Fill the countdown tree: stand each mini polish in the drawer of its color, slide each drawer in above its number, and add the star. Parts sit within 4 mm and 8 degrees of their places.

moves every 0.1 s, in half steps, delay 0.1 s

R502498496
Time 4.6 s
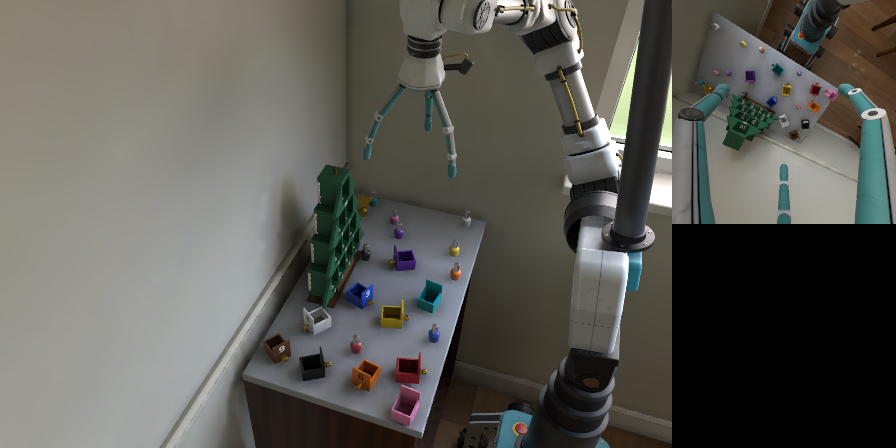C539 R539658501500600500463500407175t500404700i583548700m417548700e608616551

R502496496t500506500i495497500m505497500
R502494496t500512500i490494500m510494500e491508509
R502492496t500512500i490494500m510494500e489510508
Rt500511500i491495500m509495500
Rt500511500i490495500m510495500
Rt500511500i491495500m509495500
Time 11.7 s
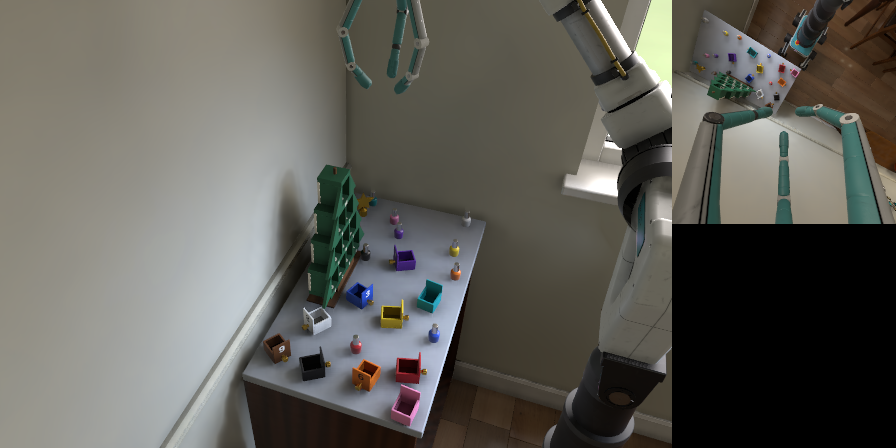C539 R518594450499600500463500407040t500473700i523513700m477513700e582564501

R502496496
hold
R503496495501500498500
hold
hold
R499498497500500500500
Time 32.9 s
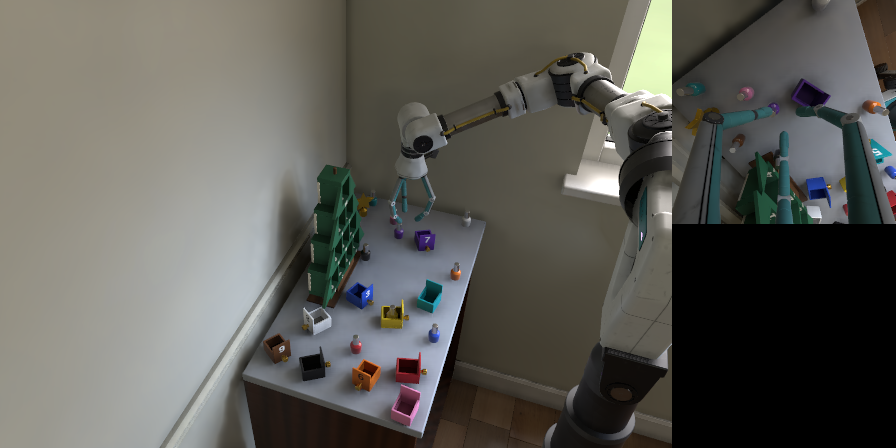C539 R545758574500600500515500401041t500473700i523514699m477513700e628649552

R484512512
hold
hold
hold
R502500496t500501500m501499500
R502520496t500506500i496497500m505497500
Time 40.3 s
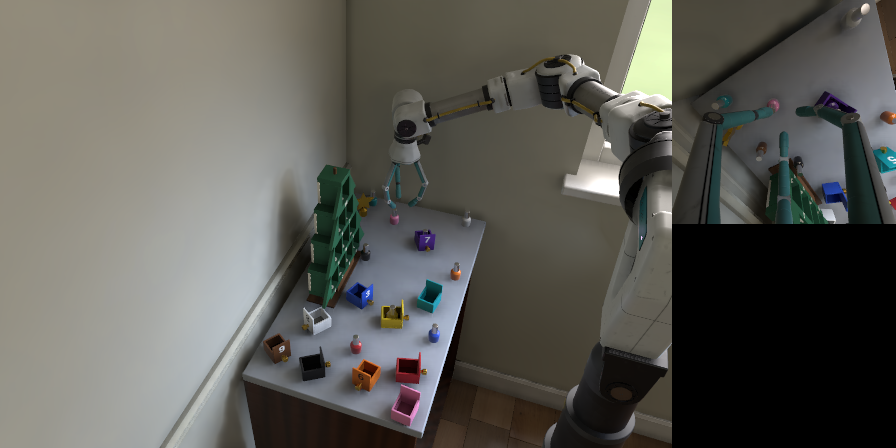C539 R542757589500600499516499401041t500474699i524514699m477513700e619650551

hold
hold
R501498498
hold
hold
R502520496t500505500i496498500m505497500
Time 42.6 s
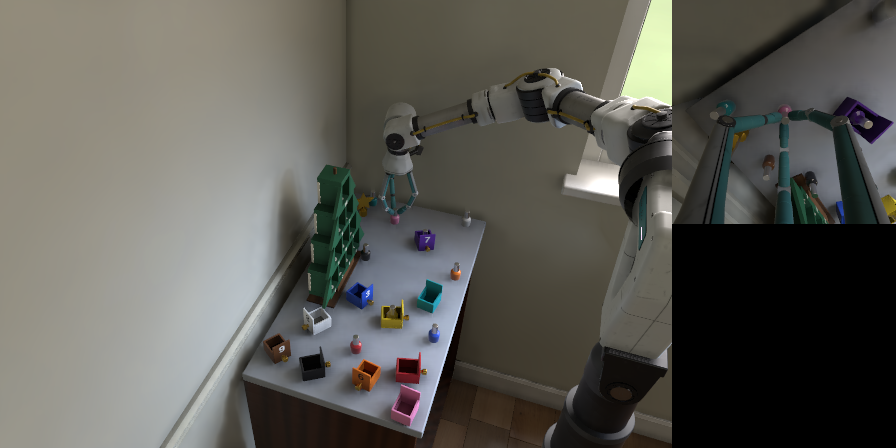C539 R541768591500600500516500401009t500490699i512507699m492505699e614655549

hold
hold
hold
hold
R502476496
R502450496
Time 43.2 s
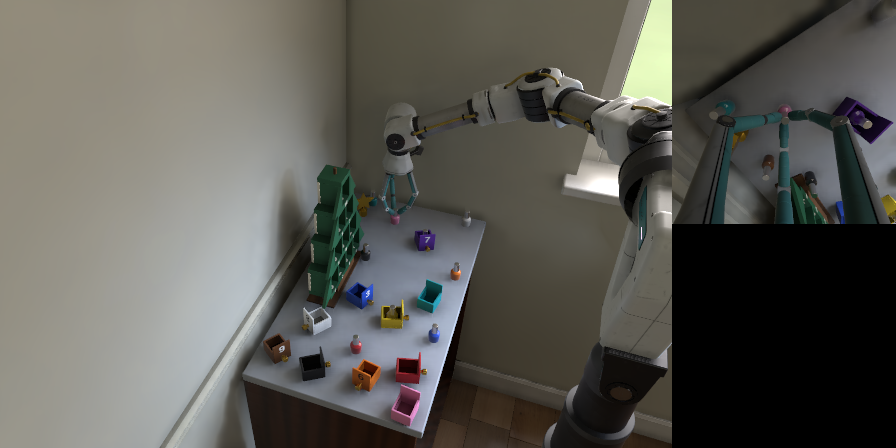C539 R541767591500600500516500401009t500490699i512507699m492505699e614655549

R500414491
R501392478500498500500e534452516
R500402441500496500500e539454516
R499428404500492500500
R499458375500490500500
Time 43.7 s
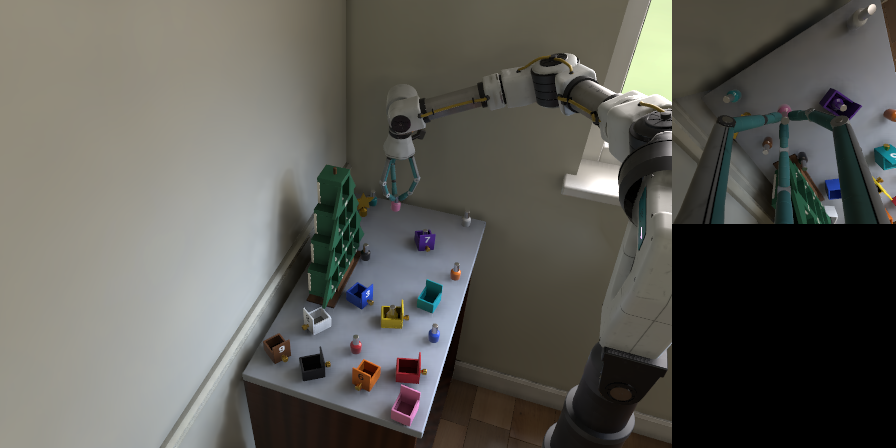C539 R540749582500600501519501402009t500490699i512507699m492504699e623646552

R499478359500490500500
R497490353498490499500
R497496350498490499500
R497496350498490499500
R497496350498490499500e494504499
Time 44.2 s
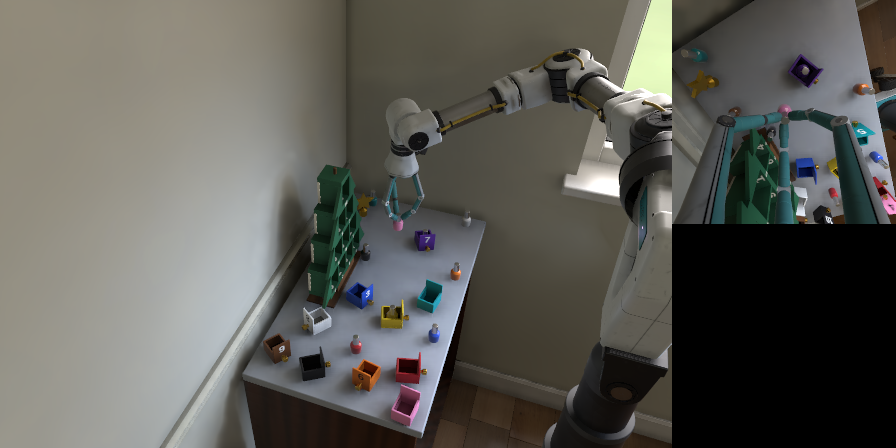C539 R539748555500600501525501403009t500490699i512507699m492504699e627646553

R497496350498490499500e483506498
R497496350500488500500e477508497
R498498349498488499500e469512495
R498498351498488499500e465518493
R498498351498490499500e456520490
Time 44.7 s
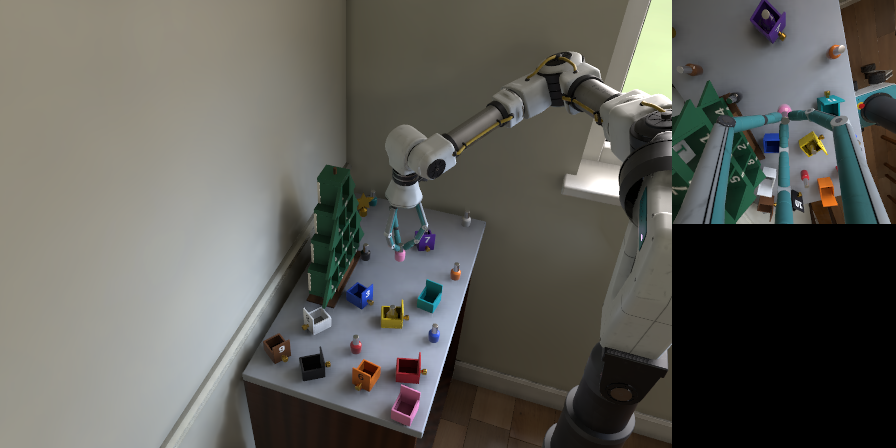C539 R538748522500600501533500406009t500490699i512507699m492504699e622648552

R498496351500490500500e450522487
R497496350499490502500e441524482
R497496350497488501500e434526478
R497496350498488499500i487494495e427528474
R497496350498488499500e421528469
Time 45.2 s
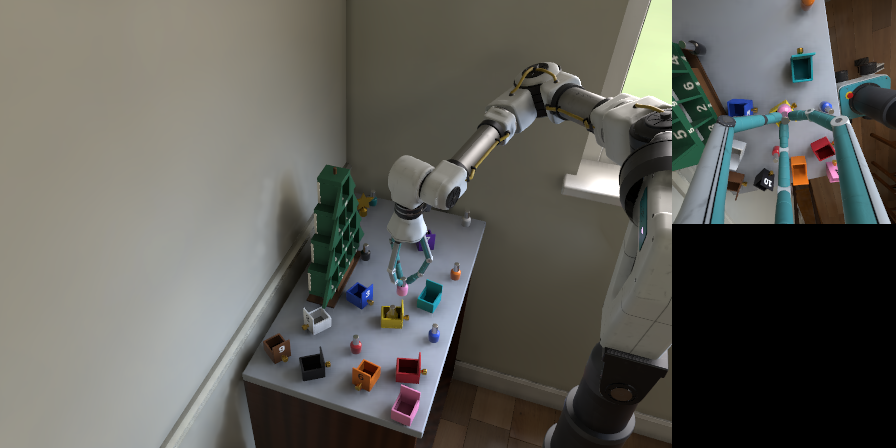C539 R537748495500600500540500408009t500490699i511507699m492504699e609653548

R497498350500490500500
R497498350500490500500
R498498351500490500500
R498496351499490502500
R498496351499488502500
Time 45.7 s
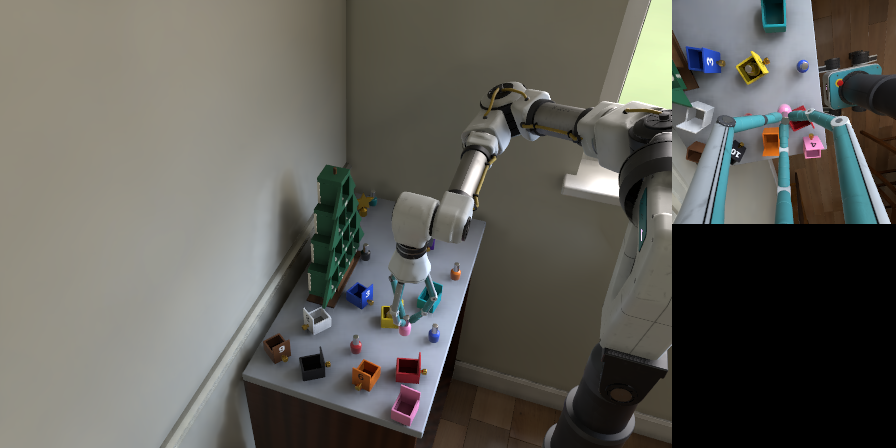C539 R536747462500600500547500412009t500490699i511507699m492504699e589661538

R498496351499488502500
R496500355500490500500i488492495m512494496
R496506364500490500500e417528414
R499518393
R500526428
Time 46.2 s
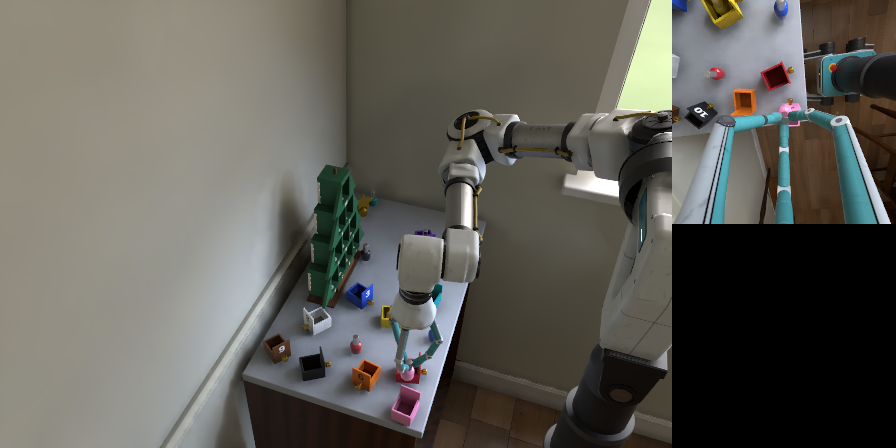C539 R535749437500600500553501415009t500490699i511507699m492505700e571667520

R500522462
R502514483497498501500
hold
R502500496
R502498496500500500500
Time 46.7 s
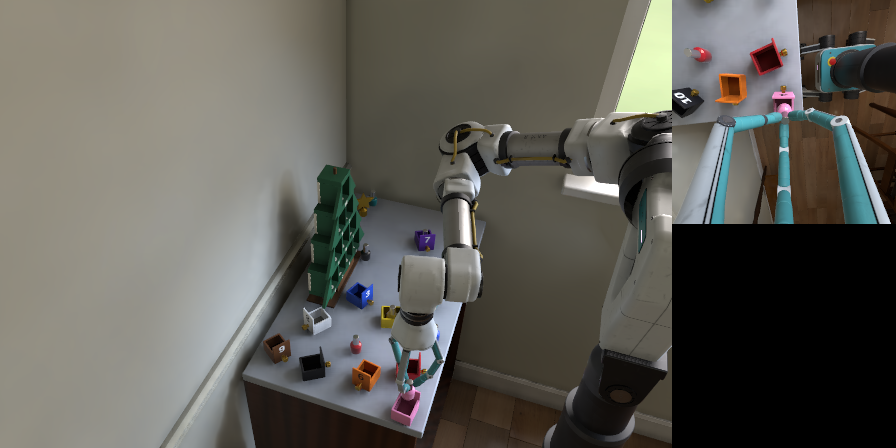C539 R535752433500600499554500416009t500490699i512507699m492505700e569670517

hold
R499506497
R496520498
R496538498499500502500
R496552498t500507498i487493495m512494495
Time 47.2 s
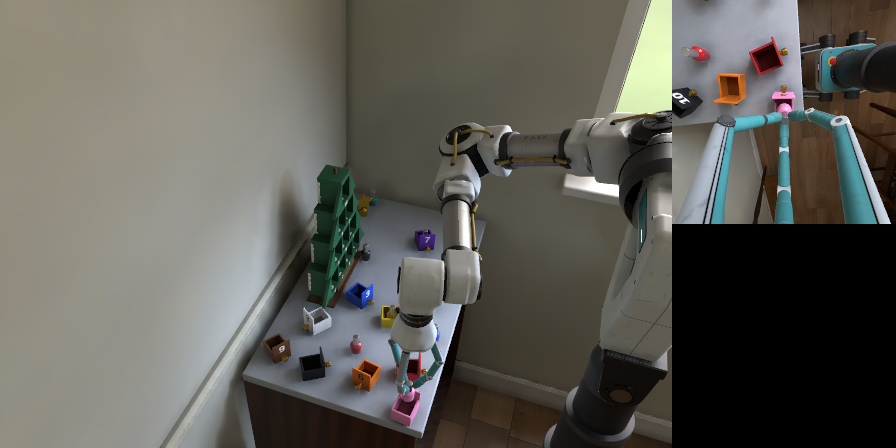C539 R535755433500600499553500416009t500490699i512507699m492505700e570671517

R499556497
R499552497
R501542498
R501532498499500502500
R501522498
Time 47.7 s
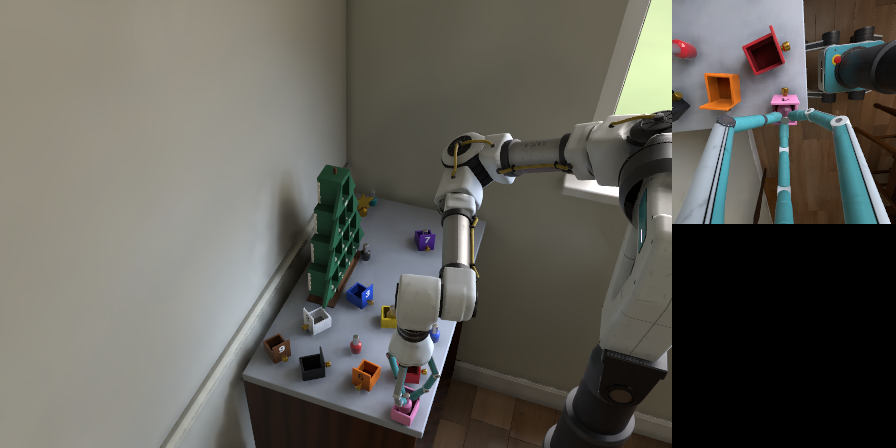C539 R534765432499600499554500416009t500490699i511507699m492505700e571676515

hold
R501504498
hold
hold
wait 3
R501500498
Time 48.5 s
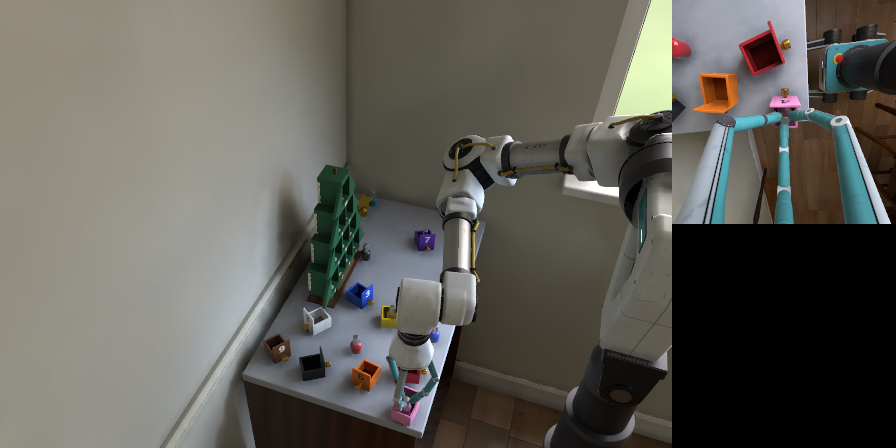C539 R534766433499600499554500416009t500490699i511507699m492505700e572677515

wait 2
R501498498500498500500t500504499i493496498m506497498
R501498498500496500500t500501500i500500501m500500501
Rt500499500i501501500m499501500
Rt500498500i501501500m499501500
Rt500498499i502501499m499501499
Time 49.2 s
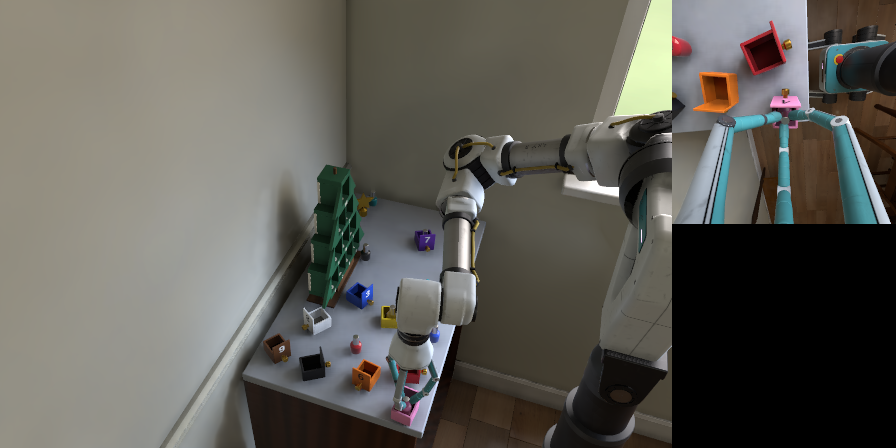C539 R534766433499600498555499417013t500488699i513508700m490505700e572677515

Rt500497500i502501500m498501500
Rt500497500i502501500m497501500
Ri501500500m496502500
R501488498t500498500
R501470498
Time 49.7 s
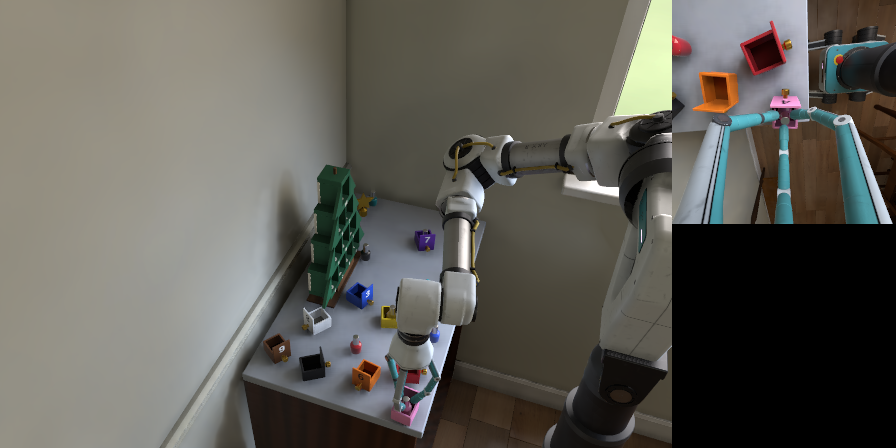C539 R534766433499600498555499417020t500484699i515508699m486508700e572677516

R504450502503494499500
R509436509505484498500
R514442521508468498500
R519462536511452497500
R524482547514440496500
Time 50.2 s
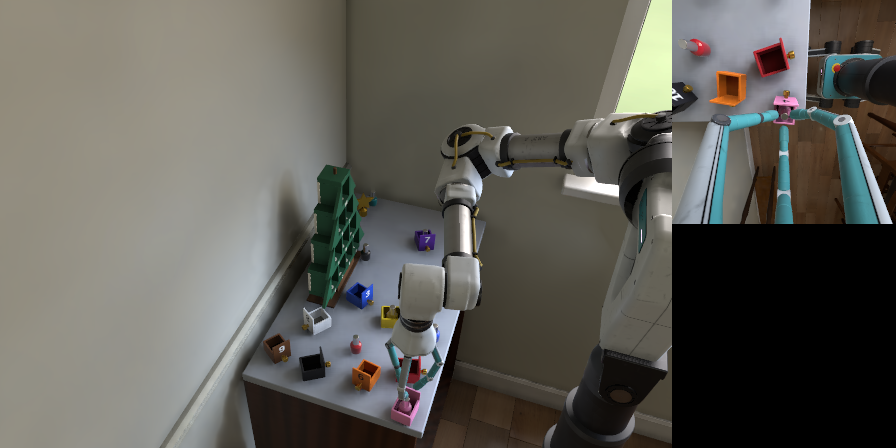C539 R536756436499600502567502426021t500483699i515508699m486508700e570670518

R529494552514434494500
R530498555515430492500
R531500553514430491500
R528500554515432490500
R529502552515434490500
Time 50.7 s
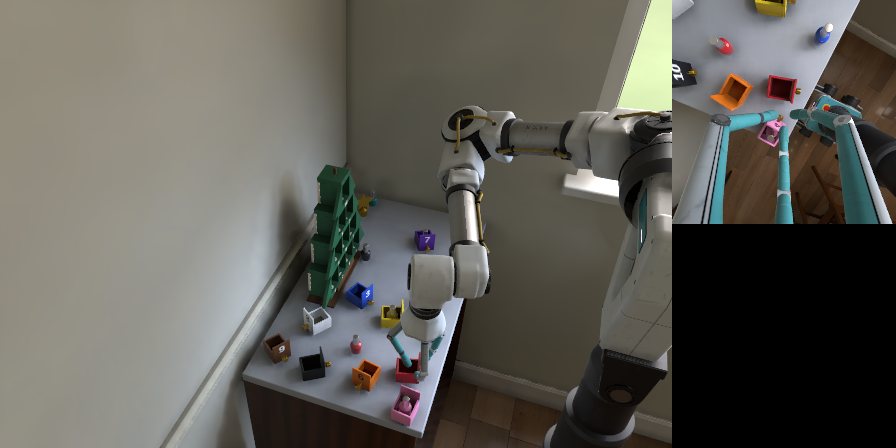C539 R542756448501599512594503465021t500483699i515508699m486508700e571662523

R524510545512446491500
R517526532508466493500
R509530516505482496500
R505522507
hold
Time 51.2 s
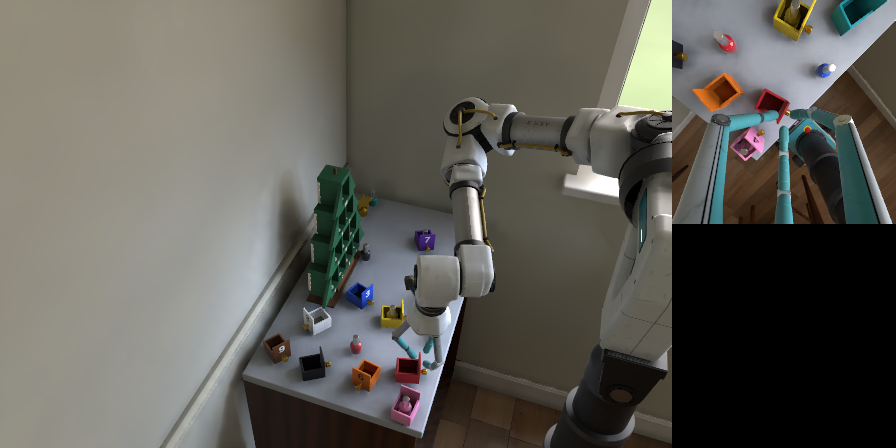C539 R545760455502598517599500490021t500483699i515508699m486508700e572661525

R501502498
hold
hold
R500510500
R501522503500502500500e504504502
R501530503500504500500
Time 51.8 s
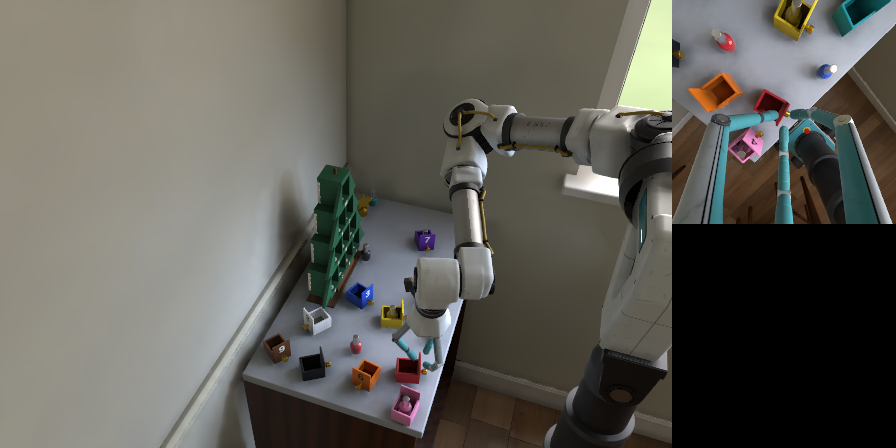C539 R545762455502598517600500490021t500483699i515508699m486508700e572661524

R503530504
R502522501
R502512501499502502500
R501504498
hold
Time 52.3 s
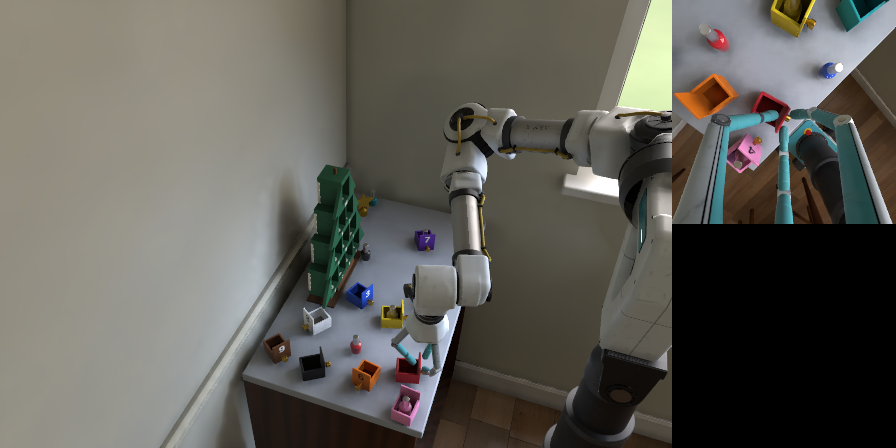C539 R545767456502599517599500488021t500483699i515508699m486508700e573663524

hold
hold
R501498498500498500500t500504500i496498500m505497499
R501498498501496498500
Rt500504500i496498500m505498500
Rt500504500i496498500m504498500
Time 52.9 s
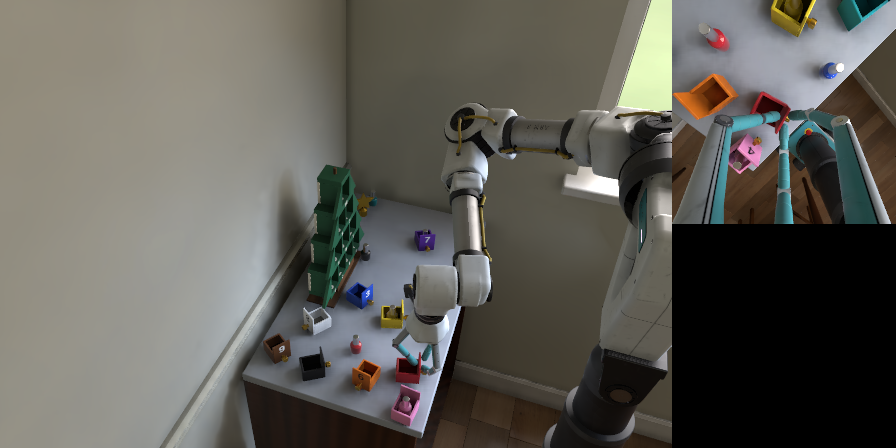C539 R545767456502599517599500489010t500488699i511506699m491505699e572663524

Rt500504500i496498500m504498500
Rt500504500i496498500m504497500
Rt500499500i496497500m499500500
Ri496497500
Ri495497500
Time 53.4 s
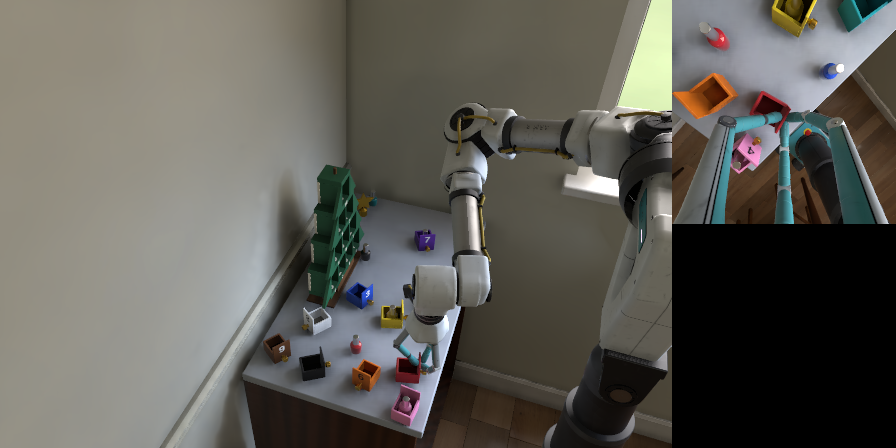C539 R545767456502598517599500490005t500488699i506504700m492505699e572663524

Rt500505499i496497498m506496498
Rt500512496i490493494m514492494
Rt500518493i483489490m521488490
Ri482488490
hold
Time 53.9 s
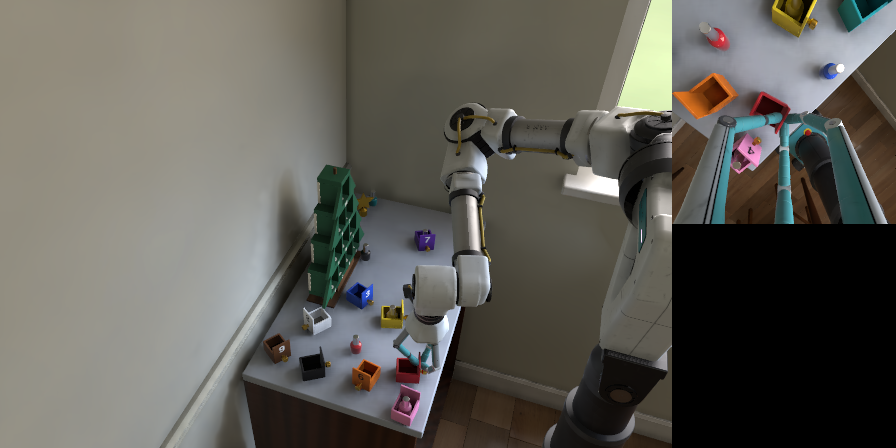C539 R545767456502598517599500490000t500491698i503503699m495503698e572663524

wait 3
R498484499500504500500
R496474503500512500500
R489474512502530501500
R483484518502546501500
R477492526500558500500
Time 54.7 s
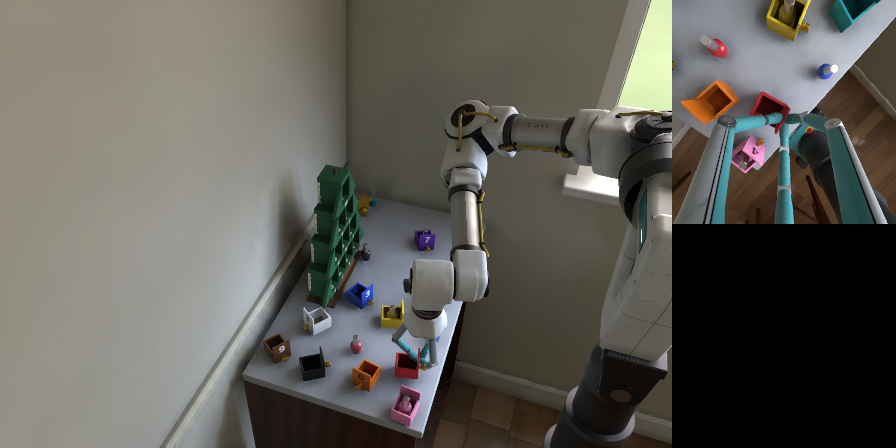C539 R543763458505598517596500472000t500491698i503503699m495503698e573662525

R473496529500564500500
R471498532500568500500
R471498532500568500500
R472498530502564501500
R474500527502556501500
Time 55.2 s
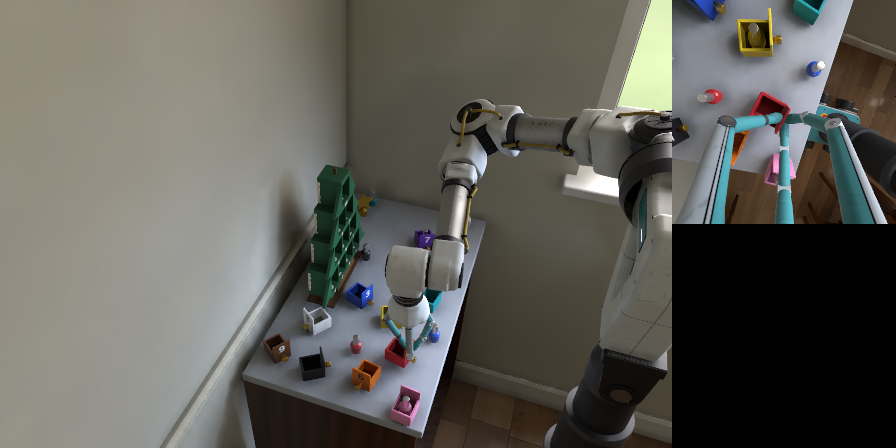C539 R538763464511598513576500435000t500491698i503503699m495503698e577663528

R481512519502540501500
R490522510500524500500
R496520503
R498512499
hold
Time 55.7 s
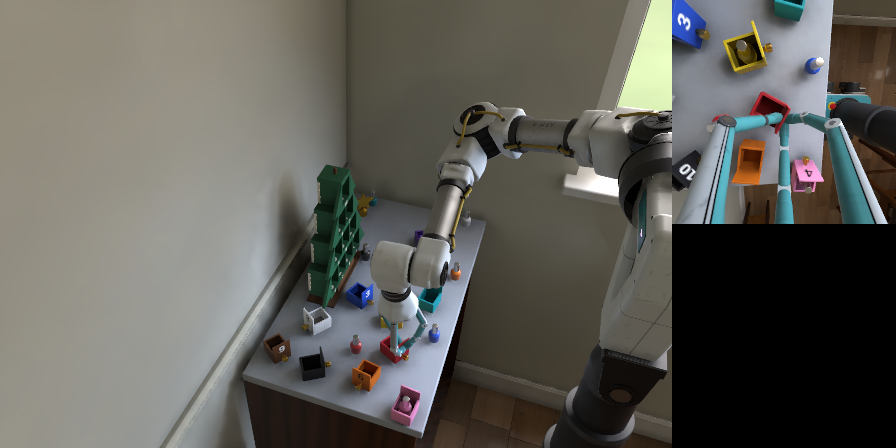C539 R536767467514598511563500422000t500491698i503503699m495503698e578665528

hold
hold
hold
R502498496500498500500t500508497i491494496m510494496
R502498496500496500500t500499500i500500501m500500501
Ri501500500m499500500
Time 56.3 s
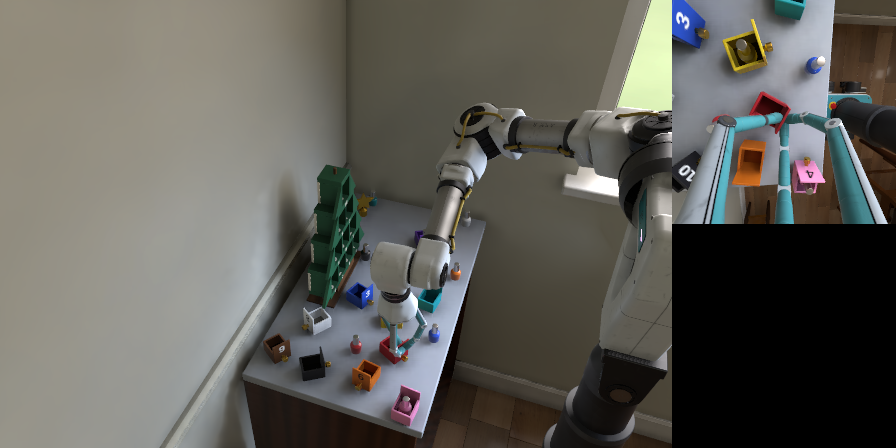C539 R536767467513598511563500423001t500491698i504503699m495504698e578665528

Rt500499500i501501500m499501500
Rt500499500i501501499m499501499
Rt500498499i502501499m498501499
Rt500493500i510505500m493503500
Ri509504501m493503501
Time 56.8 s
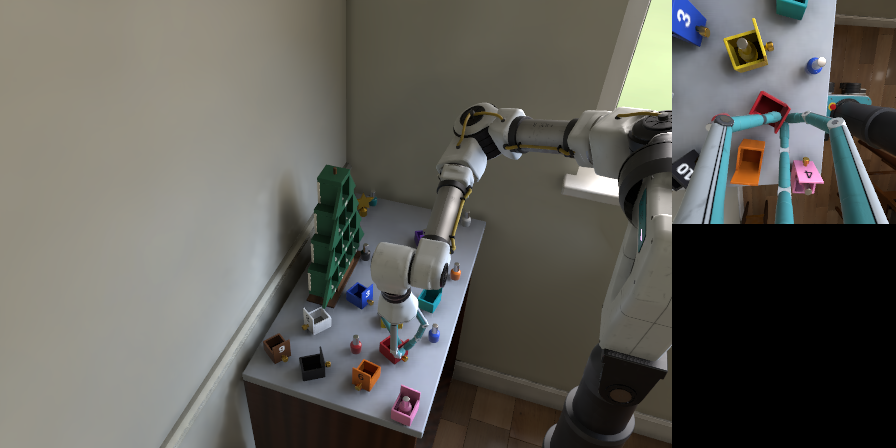C539 R536767467513598511564500424011t500486698i509506699m491506698e578665528

Rt500498501i505502501m496502501
R501486498t500495501i505502500m494503501
R501470498500502500500t500490501i509505500m490506501
R513454509495510502500t500491500m491505500
R531444526488520505500t500496500
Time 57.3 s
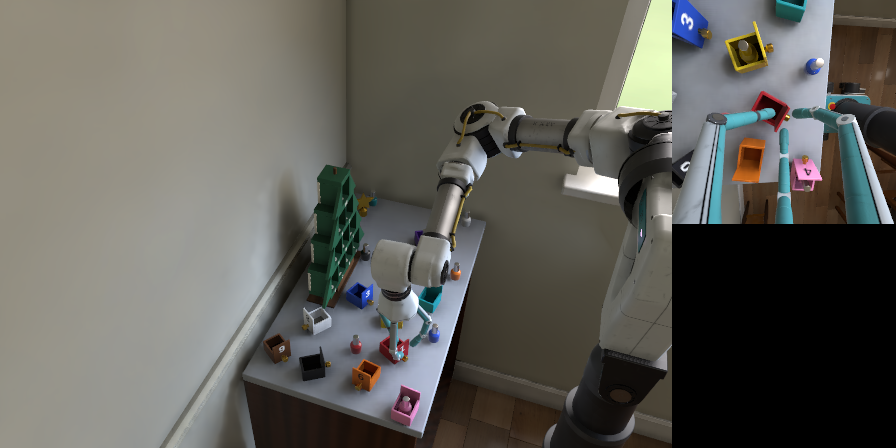C539 R537762468513599509562499422040t500473700i522513700m478513700e579664530

R558448547482532508500
R579460563475540509500e646464592
R589476571473542508500
R586488572472542505500
R570504556478534504500
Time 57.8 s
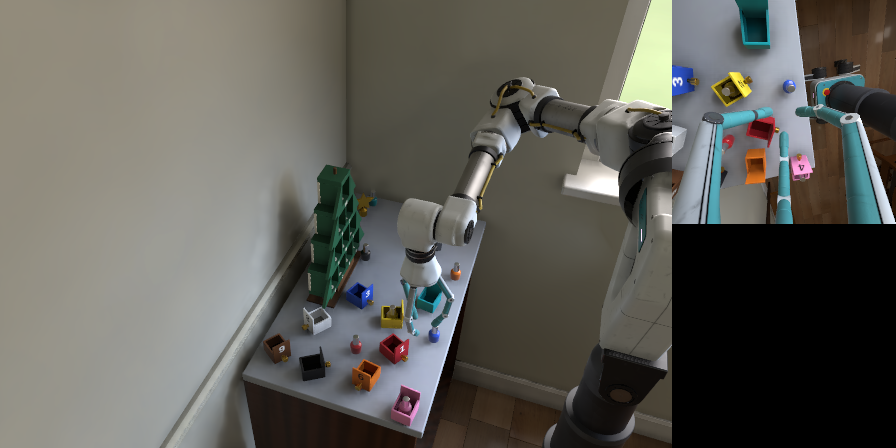C539 R550756478508599491542489410041t500473700i523513700m477513699e606657546

R546516536486522501500
R525520516491512500500
hold
hold
hold
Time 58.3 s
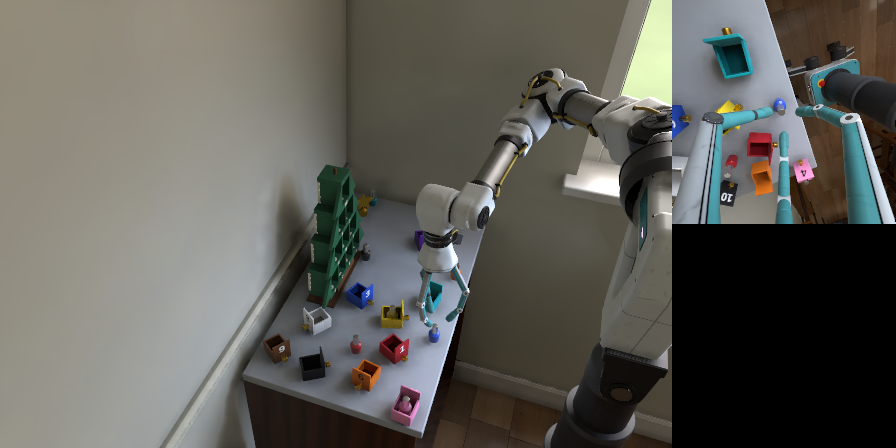C539 R556759483506598483532482407041t500473700i523514700m477513699e618656549

hold
R503522499t500504500i497498500m503498500
R503542499t500505500i496497500m504498500
R501548498t500505500i496497500m504498500
R501538498t500505500i496497500m504498500
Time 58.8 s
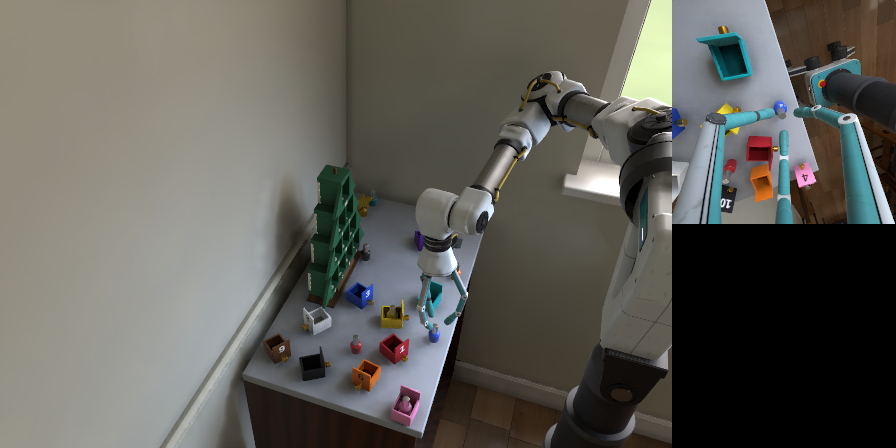C539 R557765483506598483532482407032t500478700i519511700m480511699e617659549

R501522498t500505500i495498500m504498500
Rt500505500i495498500m504498500
Rt500505500i495498500m504498500
Rt500505500i496497500m504498500
Rt500505500i496497500m504498500
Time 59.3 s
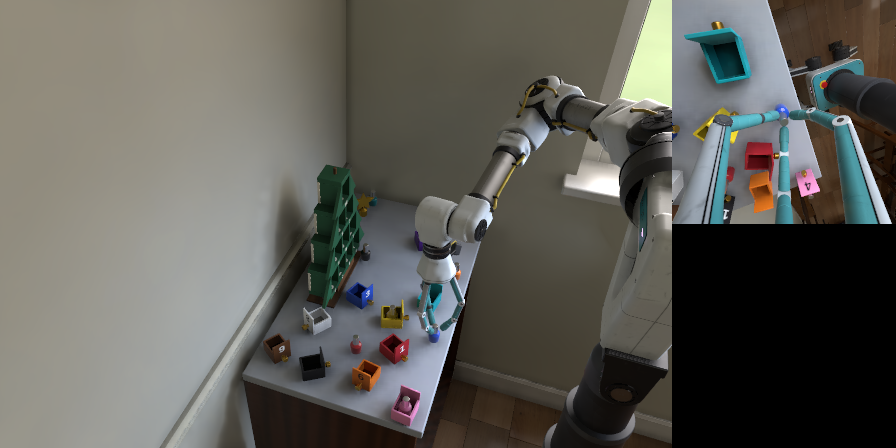C539 R556768483506598483532482407016t500487700i512507700m487508699e617660548

Rt500505500i496497500m504497500
Ri496498500m504497500
Rt500503499i496498499m503498499
Rt500507497i491495496m508495496
Rt500510496i487493494m512493494
R496490498m512493495
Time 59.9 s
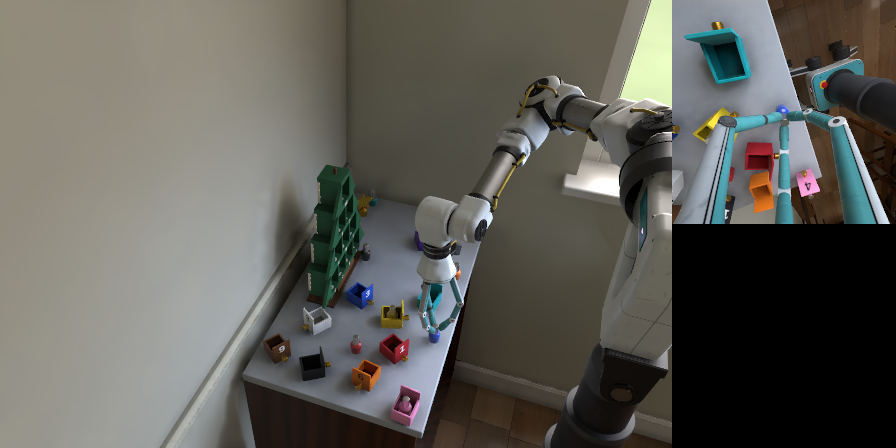C539 R556768483506598483532482407009t500490699i509505699m489507699e617660548

R490474501
R478448506t500508497
R467420510
R454408518500510500500
R445410527500528500500
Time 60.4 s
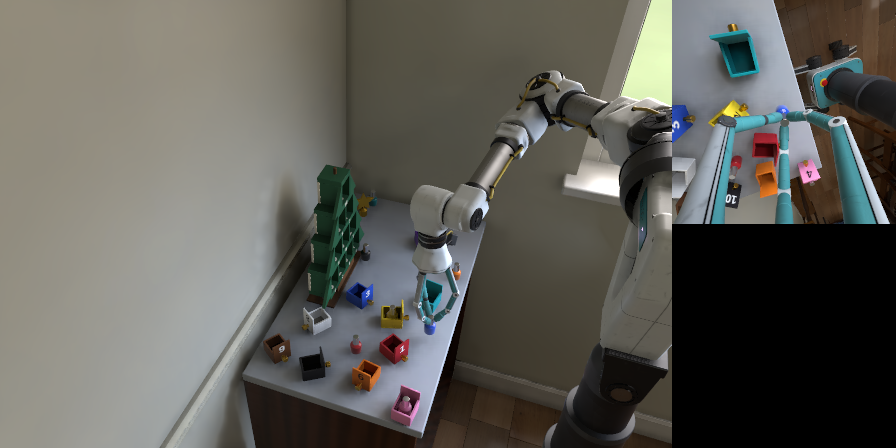C539 R552757485505598483531483407009t500491699i509505699m489507699e616656549

R440430536501544498500e498464508
R441454541500558500500e502474505
R446476541500564500500
R450490541500568500500
R450494541500568500500
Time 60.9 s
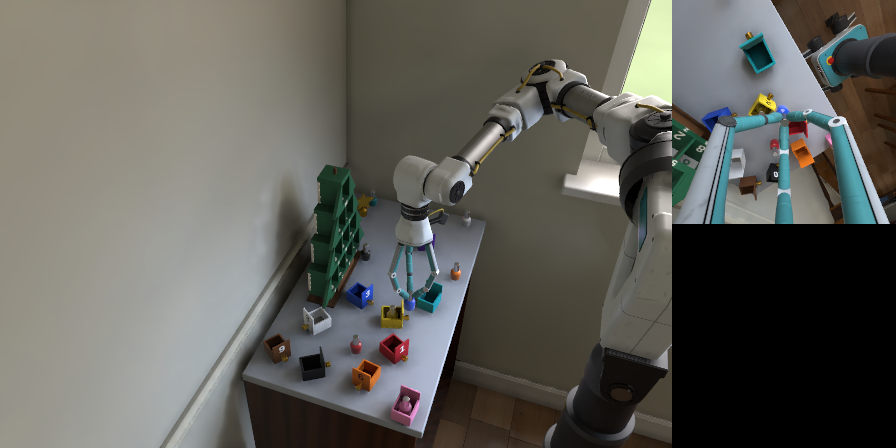C539 R539748493499598482494482402009t500491699i509505699m489507699e616651550

R450496541500570500500
R450496539502570501500
R451498540502570501500
R450496539502570501500
R450496539500570500500
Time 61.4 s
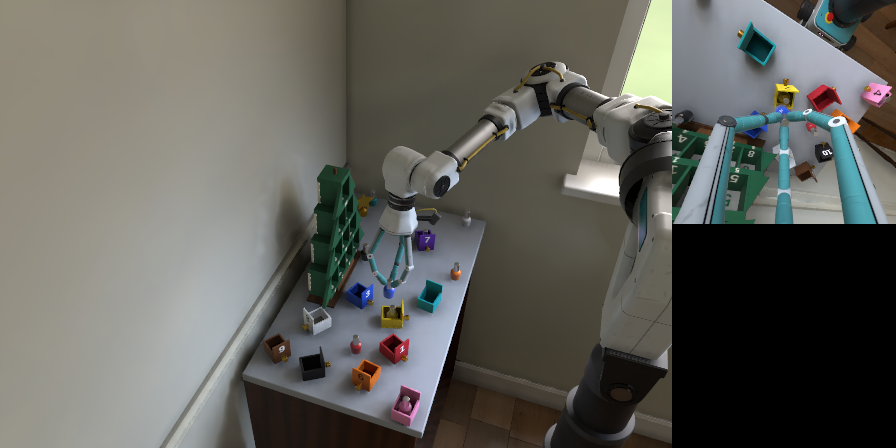C539 R527748503491599486444483419009t500491699i509505699m489507699e615652550

R450496539502568501500e486500497
R450498539502568501500
R452500538502568501500
R453502536501566503500
R460512528499556502500
